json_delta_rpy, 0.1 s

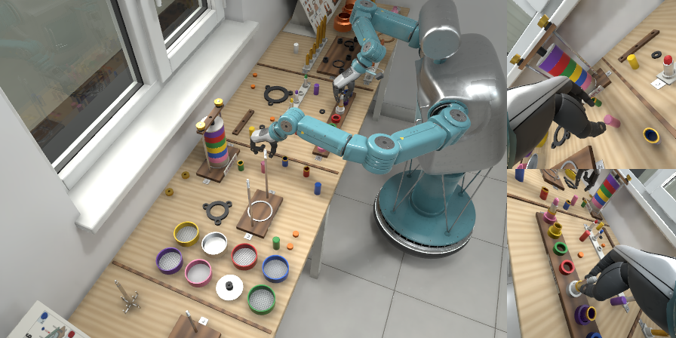R 474 -22 81, 0 0 -100, 94 34 0, 3, tips 16 33 124, 16 58 126, 7 45 63. L 734 318 100, 0 1 -100, -98 17 0, 24, tips 15 -20 124, 16 -74 125, 7 -43 74. Base. Camera 541 1281 1177, 15 -63 -76, -98 -17 -5

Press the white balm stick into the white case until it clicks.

{"right": {"position": {"x": -0.1, "y": 0.0, "z": -4.3}, "grip": 0.00, "thumb": {"thumb_x": 3.0, "thumb_y": 12.2, "thumb_z": -13.1}, "index": {"index_x": 4.0, "index_y": -11.0, "index_z": -14.0}}}
